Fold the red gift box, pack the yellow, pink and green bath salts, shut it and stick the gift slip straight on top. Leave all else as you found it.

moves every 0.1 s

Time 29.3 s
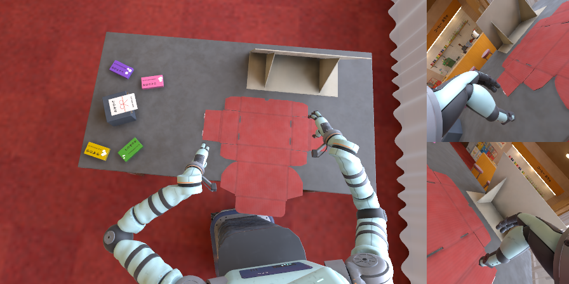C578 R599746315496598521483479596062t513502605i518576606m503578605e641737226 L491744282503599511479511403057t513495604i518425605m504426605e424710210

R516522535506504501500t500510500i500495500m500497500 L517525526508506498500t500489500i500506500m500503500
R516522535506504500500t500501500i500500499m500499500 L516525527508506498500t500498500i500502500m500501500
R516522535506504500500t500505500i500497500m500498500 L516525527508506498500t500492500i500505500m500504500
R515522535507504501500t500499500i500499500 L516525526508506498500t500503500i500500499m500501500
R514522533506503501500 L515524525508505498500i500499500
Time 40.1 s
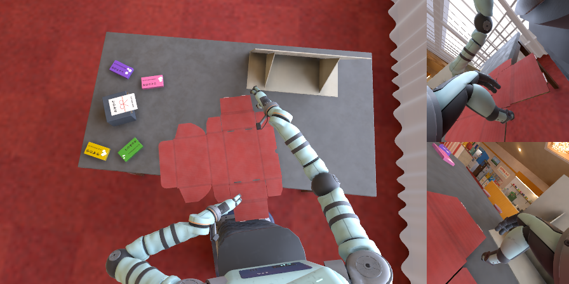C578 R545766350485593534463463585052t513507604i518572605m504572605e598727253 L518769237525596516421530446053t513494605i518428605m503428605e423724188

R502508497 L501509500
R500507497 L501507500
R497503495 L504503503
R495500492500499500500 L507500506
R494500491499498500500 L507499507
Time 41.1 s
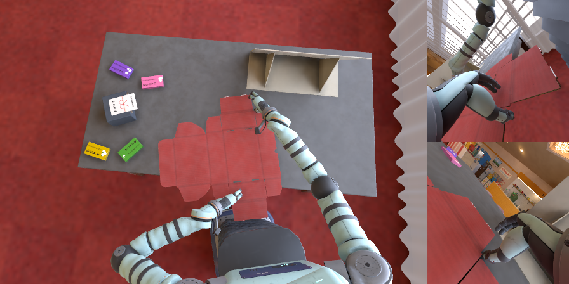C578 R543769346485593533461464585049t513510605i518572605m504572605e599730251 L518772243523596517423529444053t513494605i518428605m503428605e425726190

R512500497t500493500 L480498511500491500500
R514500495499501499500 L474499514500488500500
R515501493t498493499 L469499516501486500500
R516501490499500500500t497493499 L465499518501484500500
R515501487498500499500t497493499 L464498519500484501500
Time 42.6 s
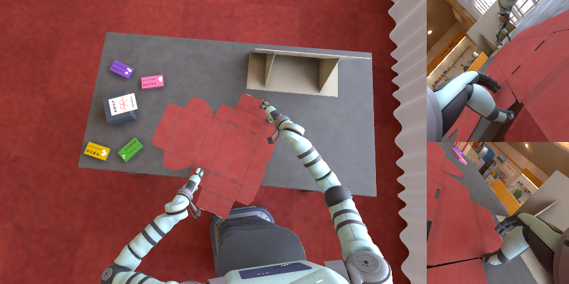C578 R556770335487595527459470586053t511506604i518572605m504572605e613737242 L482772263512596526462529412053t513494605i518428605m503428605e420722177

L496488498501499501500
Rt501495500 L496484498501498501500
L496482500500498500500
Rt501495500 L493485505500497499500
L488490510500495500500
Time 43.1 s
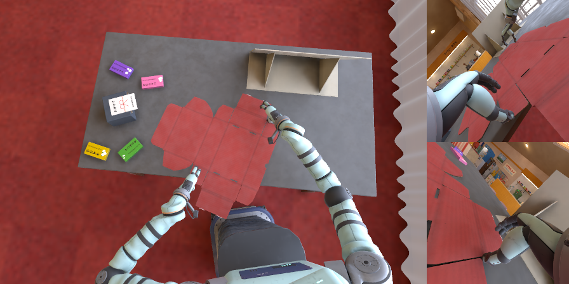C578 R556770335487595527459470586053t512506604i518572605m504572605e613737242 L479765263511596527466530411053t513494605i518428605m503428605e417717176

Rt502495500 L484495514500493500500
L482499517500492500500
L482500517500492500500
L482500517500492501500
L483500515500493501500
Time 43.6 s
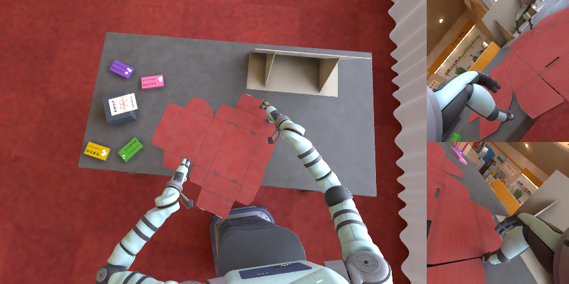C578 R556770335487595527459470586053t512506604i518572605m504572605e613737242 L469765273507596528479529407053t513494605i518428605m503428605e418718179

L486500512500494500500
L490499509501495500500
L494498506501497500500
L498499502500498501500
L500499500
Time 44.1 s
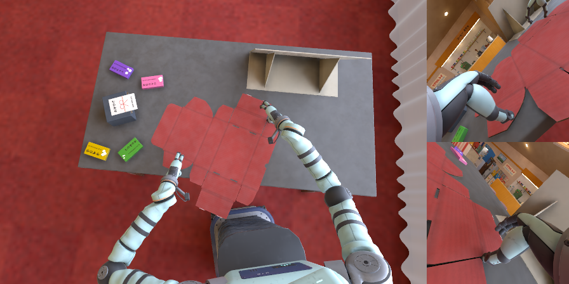C578 R556770335487595527459470586053t512506604i518572605m504572605e613737242 L463765277504596529486529405053t513494605i518428605m503428605e419719181

Rt502496500
hold
hold
L510502497500503500500
L517505495500506500500
Rt503496500 L515506496500505500500
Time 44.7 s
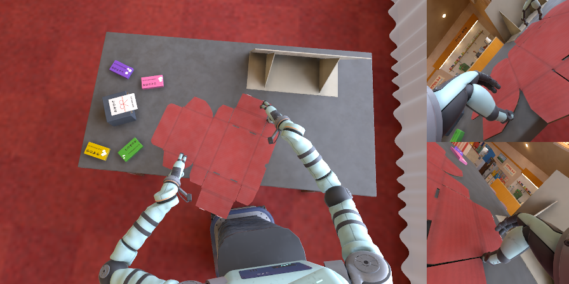C578 R556770335487595527459470586053t512506604i518572605m504572605e613737242 L467767276505596529482529406053t513494605i518428605m503428605e419720181

L509506498
L505506499
L503506500500501500500
L505503504
L508502507500501500500
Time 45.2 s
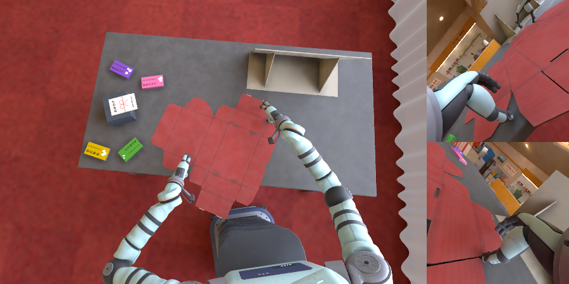C578 R556770334487595527459470586054t513506605i518572605m504572605e613737242 L470770277506596528479529406054t512495604i518428605m503428605e421723183

R501501499 L510502509500502500500
L510502510t503498500
R502501498t501496500 L505501508
R502501496 L499501507501499499500t504497500
R503501493500499500500 L495501508501497499500t503496500
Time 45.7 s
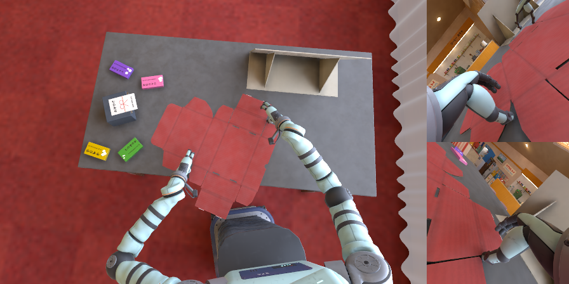C578 R556770334487595527459470586052t514507605i518572605m504572605e614738242 L473770281507596527478528407055t513495604i518428605m503428605e423724187

R504501491499499499500t500495499 L492501511501496500500
R504501489499499499500t499495499 L490501515501495500500
R504501487500498500500 L488501518501494500500
R504500484500498500500 L486501523501494500500t498498501e505501515
R504500481500497500500t499496500 L485500528501493501500t497498501
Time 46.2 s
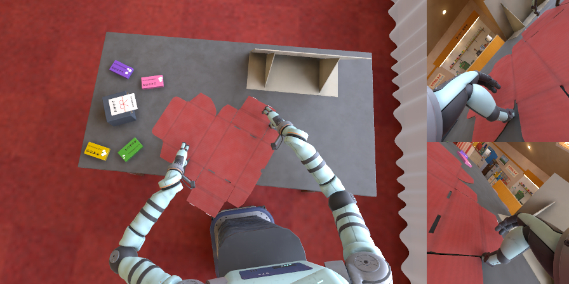C578 R558770328487596526456471585054t513506604i518572605m504572605e618740238 L467770290505596528487529405052t516493604i518428605m503428605e425724193

R503500478500496500500 L485501532501493501500t496499501
R502501475500496500500 L485501536501493500500t495499500
R500501475500496500500 L486501540501493500500
R497501476500495501500 L489501543501494501500
R495501477500495501500t501497501 L492501543501495501500t497499500
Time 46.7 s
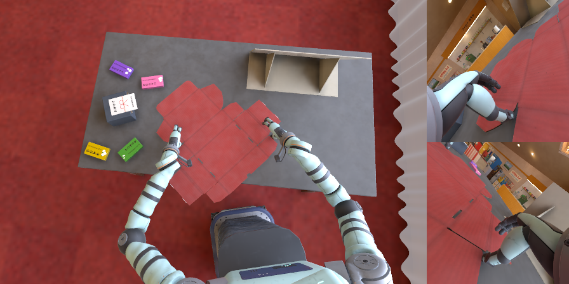C578 R558770315485595525450470581054t512506604i518572605m504572605e624743230 L460770310501596529499529404053t512493605i518428605m503428605e431724208

R494501479499495500500t501498501 L495501542502495500500
R493501483499496500500 L497501540504495500500
R493501487500496500500t502497500 L499501537505496501500t500498500
R493501490500497500500 L501501532505497501500t501497500
R493501493500498500500t503496500 L501501528504497501500t502497500
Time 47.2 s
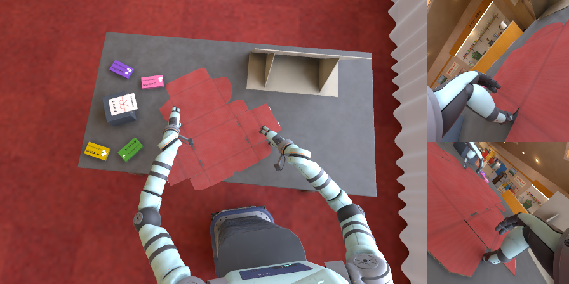C578 R555770307483596524444471577052t511507605i518572605m504572605e626745227 L459769331498594533505533406054t510494604i518428605m503428605e444723224

R494501495500498501500t504496500 L501501522503498501500
R495501496 L501501517503499500500t503498500
R496501497500499500500 L501501513503499500500
R496501498t505498500 L501501510t503498500
Lt503499501
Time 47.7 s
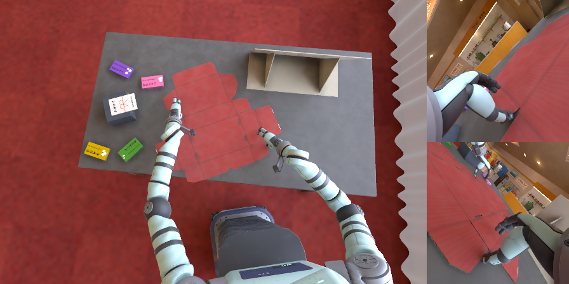C578 R553770305483596523442471576054t511505604i518572605m504572605e626745227 L459769340497593536507536407052t511492604i518428605m503428605e452720232

hold
L500501500t503500501
hold
R500501498t504500500 L500501500501500500500t503501500
R500501496 L501501501
R500501495t504500500 L503501502
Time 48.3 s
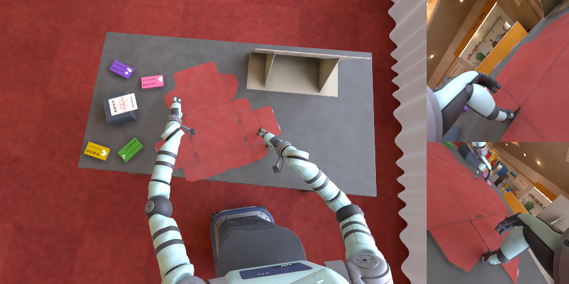C578 R553770305483596523442471576053t513506604i518572605m504572605e626745226 L459769341497593536507536407052t513492605i518428605m503428605e453719233

R499501494 L504501502t502501500
R499500493 L504501502
R500500493 L504501503t502502500
R500500493t501497500 L504501502
hold
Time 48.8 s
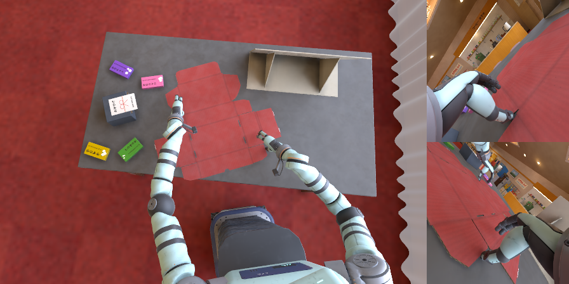C578 R552770302483596523442471576052t515508604i518572605m504572605e626746224 L461769343497593536507537407052t512493604i518428605m503428605e455719234

Rt500497500 L501501500
R502497500t499497500 L499498500t504502500
R504493500 L497494500
R504485500t498499500 L497485499
R504478498500500500500t498504500i500497500m500497500 L498478496t499497500i500503500m500503500
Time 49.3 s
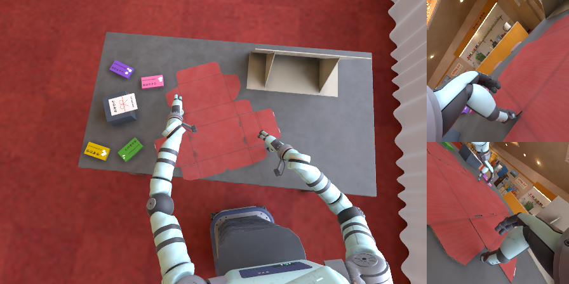C578 R554767302482596523442471576054t514505604i518572605m504572605e628746224 L460767343497593537507537407054t515495604i518428605m503428605e454718234

R508475492498502499500t499505500m500498500 L502477486499501500500t498495500m500502500e480496491
R514476485496504497500t500518498i500489499m500494499 L506479474497502500500t499482498i500511499m500506499
R520479477493506496500t500503500i500498500m500497500 L510484460495503500500t498497500i500502500m500503500
R526481471491508495500t500514498i500491499m500494499 L514488450493503500500t500486498i500509499m500506499
R529482469491509495500t499495500i500503500m500500501 L516490445492504500500t499505500i500497500m500500501
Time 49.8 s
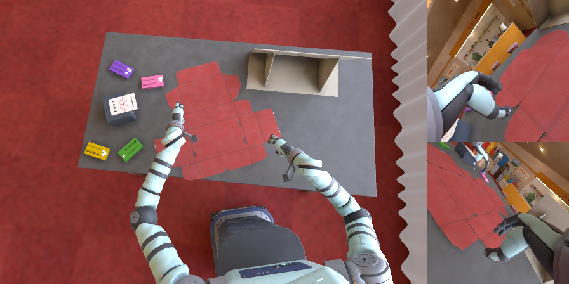C578 R563755292489598515448481583037t513516604i518565605m504567605e633744223 L464757327498595531504531405037t513484604i518435605m503433605e439720222

R529483469490509494500t500495500m500501500 L516491444491504500500m500499500
R529482469490509494500t500492501 L516491444491504500500t499508501e477496475
R528484471490509494500 L516491444491504500500e478493477
R517490481493506496500 L516491443491504499500
R506496493 L516491444491504499500
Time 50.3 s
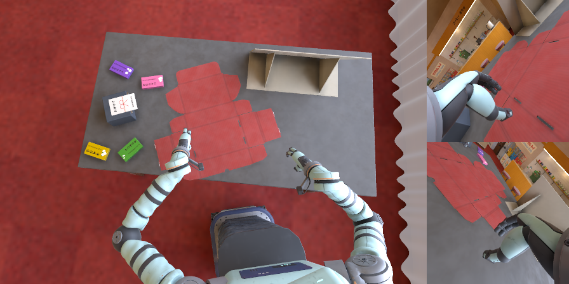C578 R577748277499600501460499592044t513511604i518567605m504568605e640741221 L473752296499599517497517401044t512489604i518433605m503433605e427718207

L516491445491504500500
L516491446491504500500
L514492451492504500500
L512493459493503500500
L509495469495502500500
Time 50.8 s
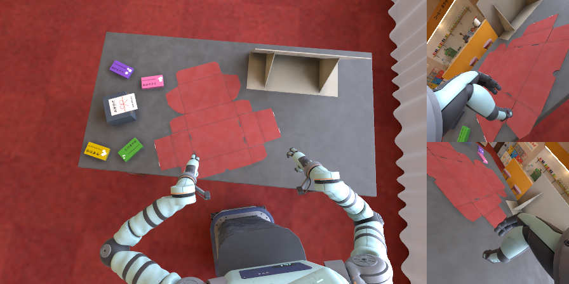C578 R577748277500600500461500592044t513511604i518567605m504568605e640741221 L481748269500600503490503401044t512489605i518433605m503433605e420714199

L506496479496502500500
L503498489
L501499496
hold
hold
R500498499 L501498499
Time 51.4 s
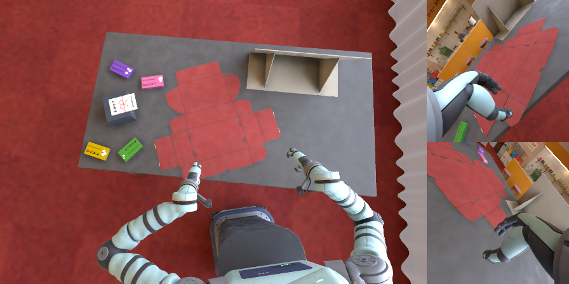C578 R577748277500600500461500592044t513511604i518567605m504568605e640741221 L483748263500600500488500401044t512489605i518433605m503433605e419712198

R500493499e508487503 L501493499e500492501
R501485499501500500500e514472505 L500485499e500483499
R501478499e515463504 L500478499501500500500e501476498
R500474498e513460506 L501474498e501473499
R500472498e511460507 L500472499e501472500
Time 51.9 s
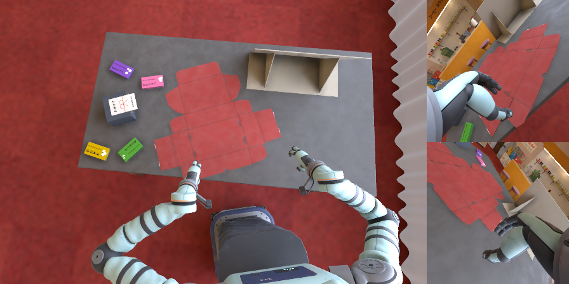C578 R577739277500600501461499592044t513511604i518567605m504568605e646726224 L483739263500600501488501401044t512489605i518433605m503433605e419702197

R500476499e508465503 L500477500e502476499
R500479500e506468500 L500479500e503478498
R501480500e506468500 L500479499e502478498
R500480499e506469501 L500480499e502479498
R500481499e505469501 L501481499e502480498
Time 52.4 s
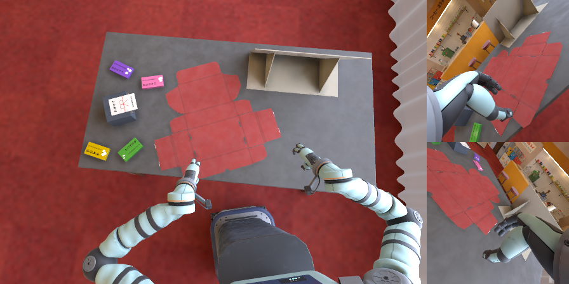C578 R577727277500600501461500592044t513511604i518567605m504568605e650707225 L483727264500600501488501401044t512489605i518433605m503433605e420689196

R500485499e505471499 L501485499499500500500e503482498
R501492499e505478500 L500493499e502489498
Re503490501
R500500500499500500500
R500498500
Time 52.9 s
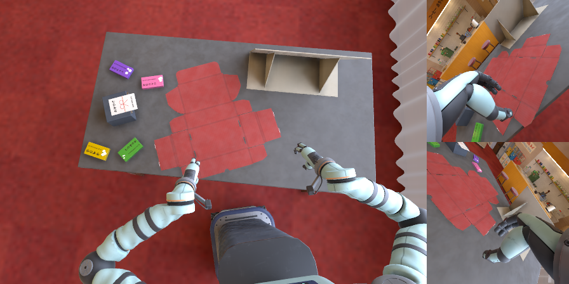C578 R577724277500600500461500592044t513511604i518567605m504568605e652698225 L483724263500600500488500401044t512489605i518433605m503433605e421684195

hold
hold
B505501503
B518503509
B533506517
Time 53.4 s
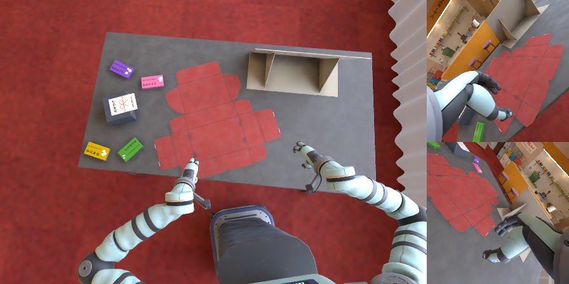C578 R576723279500600500459500591044t513511604i518567605m504568605e650698230 L481723264500600500490500401044t512489605i518433605m503433605e419684197

B544509523
B550511526
B552511527
B547509525
B536507519
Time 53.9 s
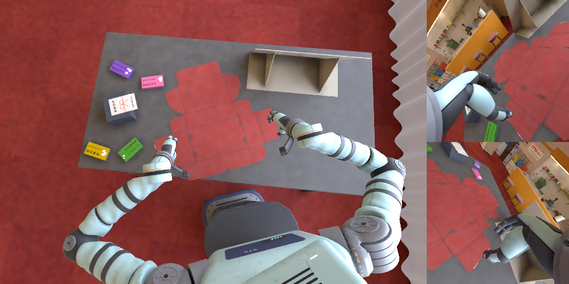C578 R554724309501600499451501587044t513511604i518567605m504568605e634698264 L461724286500600499499499400044t512489605i518433605m503433605e407684209

B522505512
B509502505
hold
hold
hold
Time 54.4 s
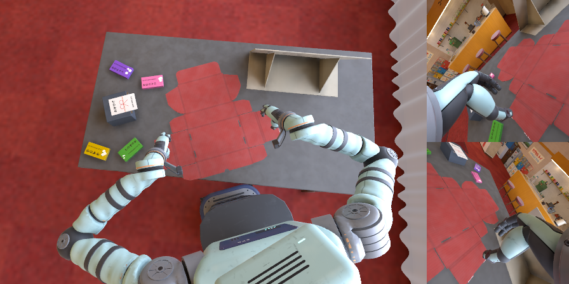C578 R550723312500600500449500586044t513511604i518567605m504568605e630698272 L458723287500600500501500400044t512489605i518433605m503433605e404684212

hold
hold
hold
hold
hold
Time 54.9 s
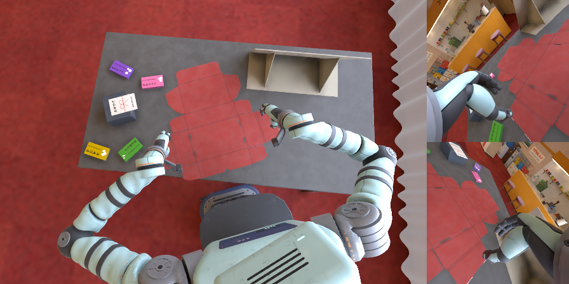C578 R549723314500600500449500586044t513511604i518567605m504568605e630698272 L457724288500600500501500400044t512489605i518433605m503433605e405684212

hold
hold
Lt500503500i499495501m500506498
Lt500510501i498488501m500521487
Lt500517500i496482500m501529471
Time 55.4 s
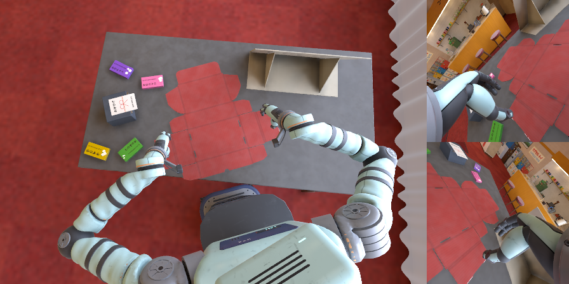C578 R549723313500600500449500586044t513511604i518567605m504568605e630698272 L457724288500600500501500400046t512492605i517428606m503440602e405684212

Lt501518498i496484498m502523464
Li497490498m502511471
hold
Lm500501494
hold
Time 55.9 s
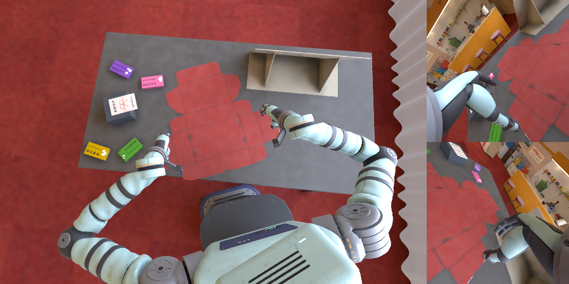C578 R549723313500600500449500586044t513511604i518567605m504568605e630698272 L458724288500600500501500400060t513510603i513411604m505463563e405684212

hold
Lm500500499
Ri500501500
Rt500497500i500505501m500494498
Rt500490501i498512501m500479487
Rt500483500i496518500m501471471
Rt500482499i496516498m502477464
Ri497510498m501488471
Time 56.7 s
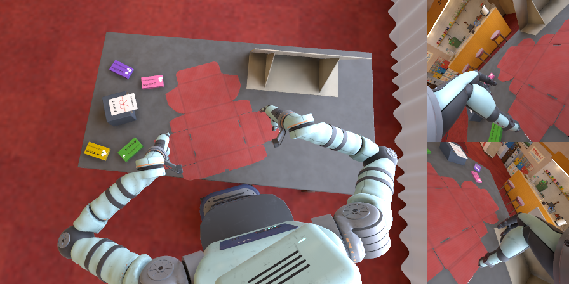C578 R549723313500600500449500586055t513496605i514585605m504540579e630698272 L458724288500600500501500400060t513510603i513411604m505463562e405684212

Rt500494498
Rm500499493
hold
Rt500499500
hold
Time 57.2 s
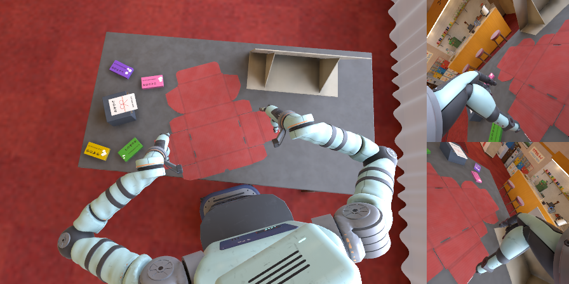C578 R549723313500600500449500586061t513489603i513589604m505537562e630698272 L458724288500600500501500400060t513510603i513411604m505463562e405684212

hold
hold
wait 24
R498511508502494502500t500504501i500492501 L498511508503506499500t500493501i500503501
R495524517503487504500t500508501i500486494 L496524517505513498500t500489497i500508500
R494528520504485505500t500511497i500485490 L495528521506515498500t500484491i500512495
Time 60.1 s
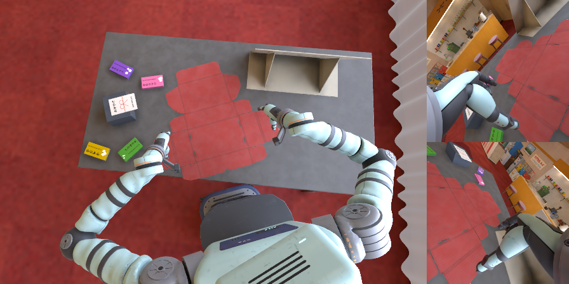C578 R548729317497600501441497581053t513493604i513580605m505537562e630700270 L457729292502600503492503400053t513505603i513415605m505463562e405687211

R494528521504485505500t500512491i500488487 L495528521506515498500t500486487i500514489
R494528521504485506500t500512487i500497494 L495528521506515498500t500490489i500512487
R493528520504485506500t500510489i500497496 L495528520506515497500t500496495i500504494
R494529520504485505500t500503500i500497499 L495528520506515497500t499498498i500503496
R494529520504485505500t500509502i501488496m500500498 L496528521506515497500t499497499
